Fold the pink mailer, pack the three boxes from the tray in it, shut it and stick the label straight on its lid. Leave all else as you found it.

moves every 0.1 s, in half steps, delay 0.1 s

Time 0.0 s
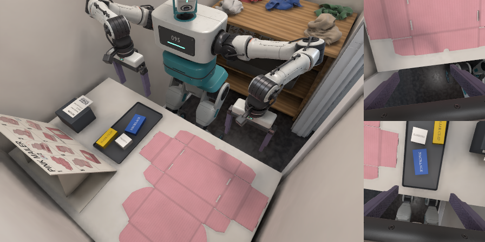C553 R449657411500600500418500557128e412602475 L555674356500600500418500557128e609616408

hold
R500496500 L500496500
R500484500e500484500 L500484500e500484500
R500466500e500466500 L500466500e500466500
R500454500e500456500 L500454500e500456500
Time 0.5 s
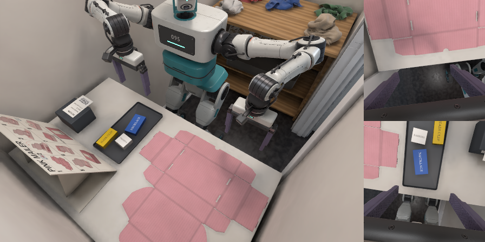C553 R449653411500600500418500557128e412599475 L555670356500600500418500557128e609612408

R500448500e503454501 L500448500e498452501
R500454500e503456501 L500454500e498456501
R500458500e500460500 L500458500e500460500
R500460500e500460500 L500460500e500460500
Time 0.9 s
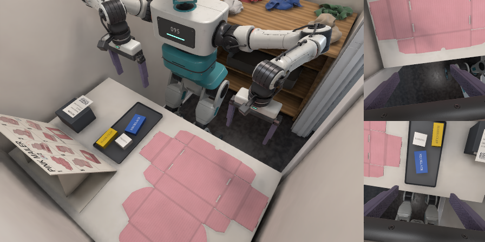C553 R449642411500600500418500557128e413589475 L555660356500600500418500557128e608602408

R500462500e500462500 L500462500e500460500
R500464500e500462500 L500464500e500462500
R500466500e497464499 L500466500e502464499
R500476500e496468500 L500476500e504470498
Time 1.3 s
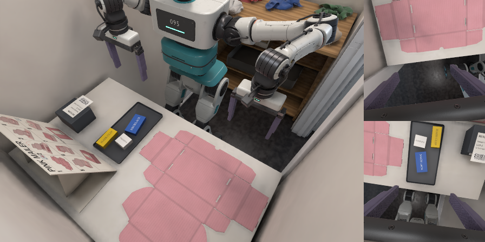C553 R449634411500600500418500557128e412581475 L555651356500600500418500557128e608594408

hold
hold
hold
hold
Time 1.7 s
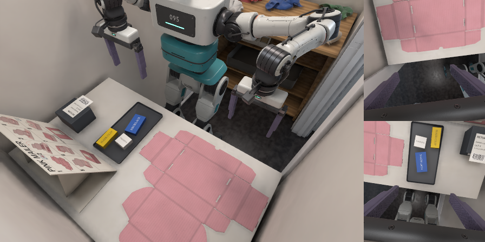C553 R449633411500600500418500557128e412579475 L555651356500600500418500557128e609592408

hold
L480498539500500500467
L458500581
L451500595
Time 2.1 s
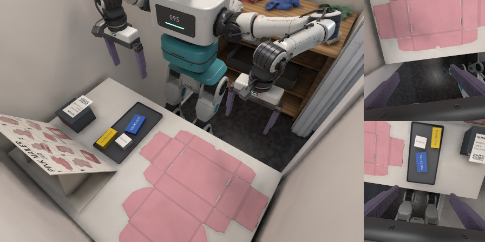C553 R449633411500600500418500557128e412579475 L551650365500600500418500557128e610593409

L451498595
L451500595
L451500595
L451500595
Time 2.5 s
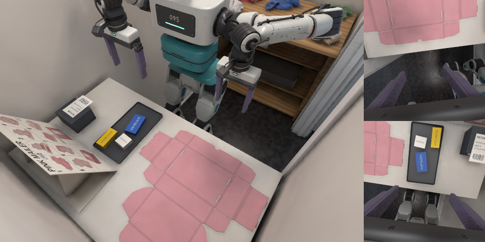C553 R449633411500600500418500557128e412579475 L540650385501600499418501557095e610589411

L453500590
L472500556
L491500519
hold
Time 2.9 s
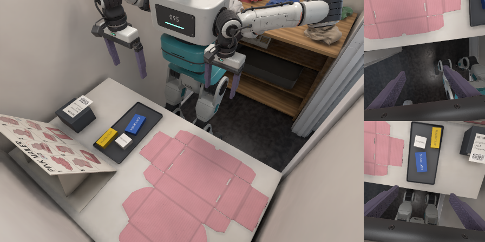C553 R449633411500600500418500557128e412579475 L534650397501600500418501557095e607583413

hold
hold
L499500498
L501500491500496504500
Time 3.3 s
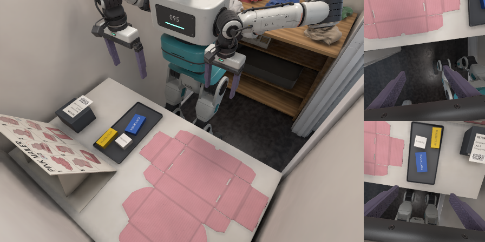C553 R449633411500600500418500557128e412579475 L534650397500600500418500557095e607583413

L501498482499494509500
L502498473500492511500
L504500463501490513500e520534502
L505504456500486515500e523544503
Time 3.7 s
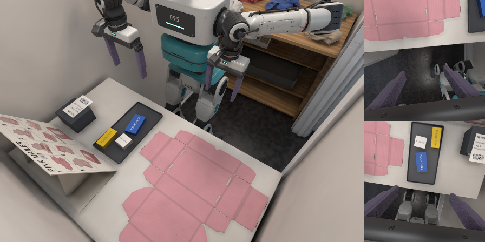C553 R449633411500600500418500557128e412579475 L534650392492600500415493552095e612590413

L504508453502486519500e523560499
L500514450502486521500e522572495
L496522445504488520500e512578486
L490530446504490520500e503584481
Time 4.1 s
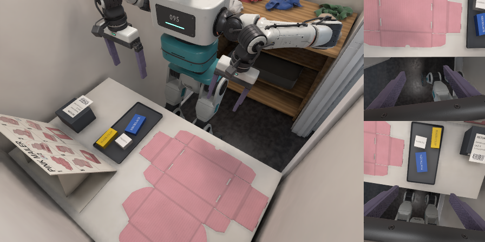C553 R449633411500600500418500557128e412578475 L534653380476597501412478543095e616606411

L480538448506492519500e492588477
L466542451505496517500e477590466
L451550456506502515500e460586458
L433550461506506513500e448578455
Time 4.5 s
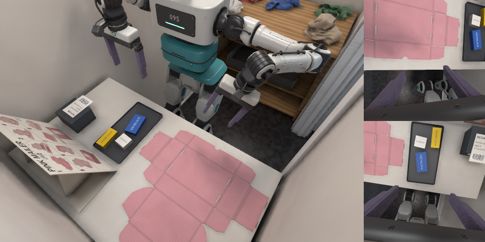C553 R449633411500600500418500557128e412578475 L527663370463593506415464539095e611626404

L419548469503510507500e432568448
L408544478502516504500e418554446
L400538484497520499500e409536445
L395532488494522496500e404522450
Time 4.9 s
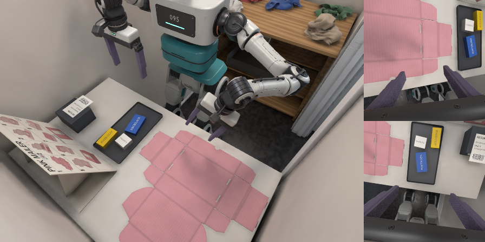C553 R449633411500600500418500557128e412578475 L507673364462591513421460548095e593638392

L397522494488522492500e402506453
L403514496485522489500e402492459
L410506497482522488500e405482467
L418500496479522487500e410474473
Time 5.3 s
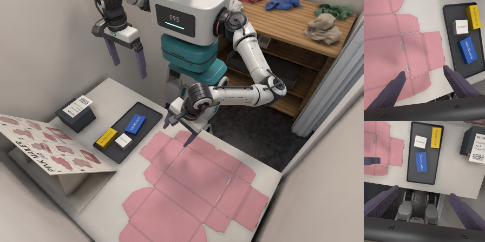C553 R449633411500600500418500557128e412578475 L485676363471595510429472564095e571637383

L430494495479520487500e420468480
L440490493479516487500e429466487
L451488493478514490500e442468492
L461488495481512491500e455470495
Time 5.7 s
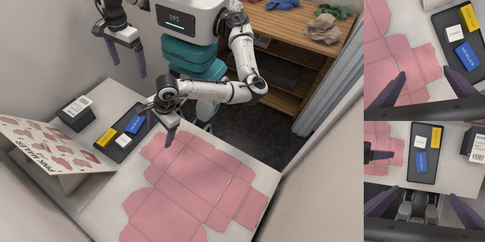C553 R449633411500600500418500557128e412578475 L472674362482598497436491577095e554630380

L472488495486508493500
L482490493489504496500
L490494498495502498500
L496498500497502499500
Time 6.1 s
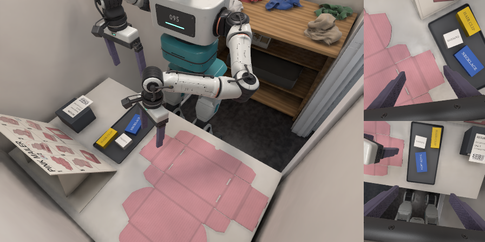C553 R449633411500600500418500557128e412578475 L467672361486598490440500580095e548627379

hold
hold
hold
B496500505
B484500519
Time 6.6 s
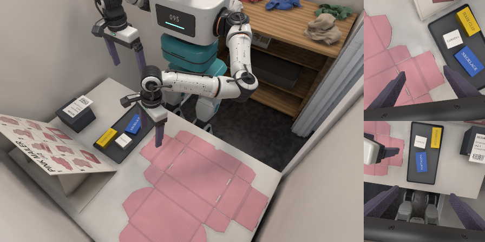C553 R449633411500600500418500557128e412578475 L467672361486598489440500580095e549627380

L504500500 B470499536
R508496503 B457498551
L505496502 B449497560
B447497563
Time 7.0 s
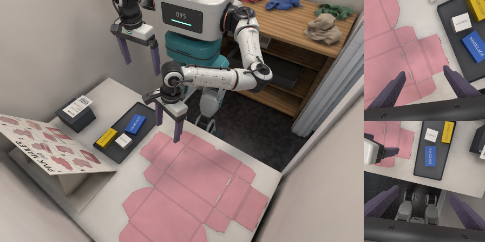C553 R468633416500600500412500547128e426579476 L493673369488598488431500572095e575627401

L501500502500498500500 B450497561
B457498552
B469499538
L495500498 B483499521
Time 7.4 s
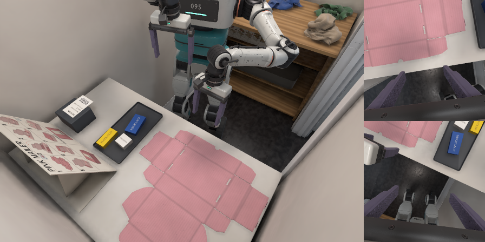C553 R494633428500600500405500531128e441578479 L527672386489598486419500558095e600627429

B498499510
R494502496 L494502496 B510500514
R498502496 L499504498 B518501529
B524501545
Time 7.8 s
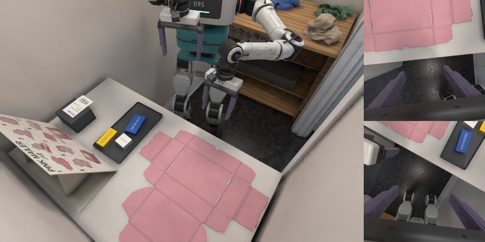C553 R499633427500600500403500526128e443578472 L533672386491598485416500554095e605627431

L506502499 B530502558
B534502565
R501502497 B535502568
B534502567
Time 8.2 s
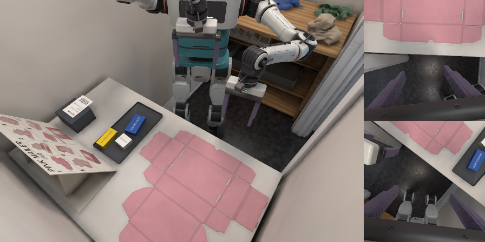C553 R517633410500600500400500508128e454579443 L558673376493598484407500538095e621627433

B532502562
B527502553
B520501540
R499498503 L498498501 B512501525
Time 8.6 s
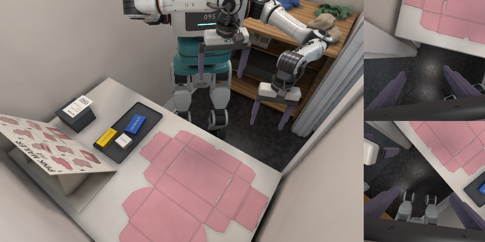C553 R537633396500600500400500490128e468579420 L583673371496598483402500521095e634627438

R497498503 B505500508
R496498502 L496498500 B505500491
B511500475
R497502497 L497500497500502500500 B519499460
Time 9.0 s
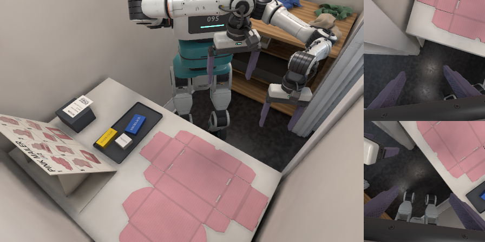C553 R538633394500600500401500489128e467578417 L584672368496598483402500520095e633627433

B526498447
B531498438
R497500499 L497500499 B533498433
B533498432
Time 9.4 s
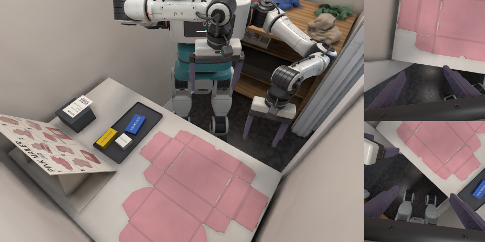C553 R519633381500600500400500506128e452579417 L561672348493598484407500537095e618627402

B532498434
L500500500 B529499440
B524499450
B517499464
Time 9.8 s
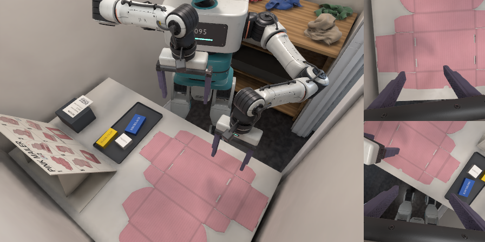C553 R496633371500600500403500526128e438579419 L530673330490599486416500554095e598627373

B510500479
R503498503 L503498503
L505498502
L504500500
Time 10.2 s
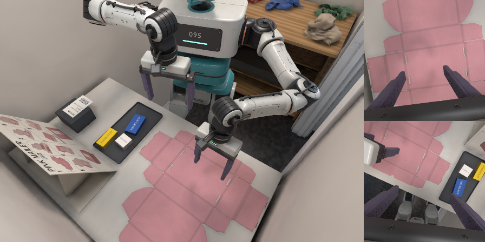C553 R489633369500600500405500531128e435579420 L521673327490598486419500559095e594627368

hold
hold
hold
hold
